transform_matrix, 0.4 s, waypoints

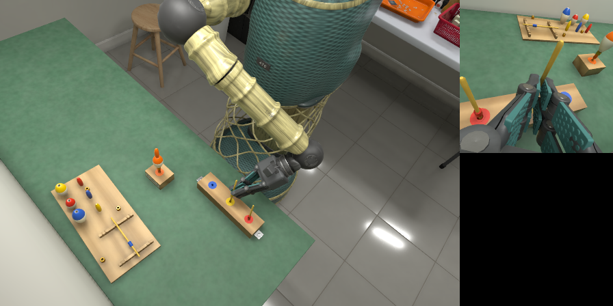R 600 250 904, 71 -40 -58, -49 -87 0, 4. Base. Camera 1005 439 1735, -48 -30 -82, -67 73 13
matrix: 0.504 -0.490 0.711 0.600 -0.286 -0.872 -0.398 0.250 0.815 -0.003 -0.580 0.904; gripper: 0.004
base: 0.000 0.000 0.000

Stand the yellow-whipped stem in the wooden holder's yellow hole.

matrix: 0.510 -0.491 0.706 0.601 -0.295 -0.871 -0.392 0.249 0.808 -0.008 -0.589 0.884; gripper: 0.000
